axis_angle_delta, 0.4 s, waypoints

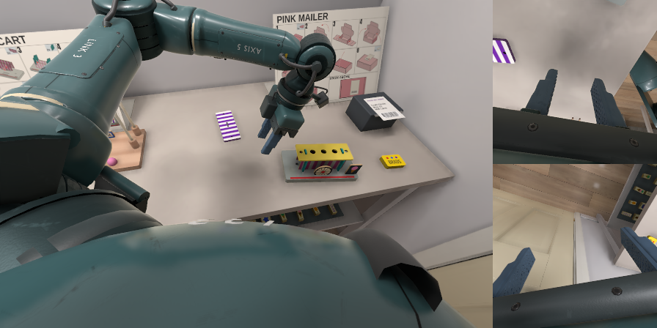R 331 -336 1143, 0 0 -100, 30 95 0, 110. L 409 172 925, -20 27 -94, -80 -60 0, 44. Base. Head 31 53. Camera 93 38 1280, 52 31 -80, 51 -86 0

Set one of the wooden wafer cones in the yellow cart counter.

right rotation: -0.97 -0.17 0.19 0.2
left position: -5.9 8.2 0.4; rotation: -0.05 0.13 0.99 3.4
head: -0.1 -0.1
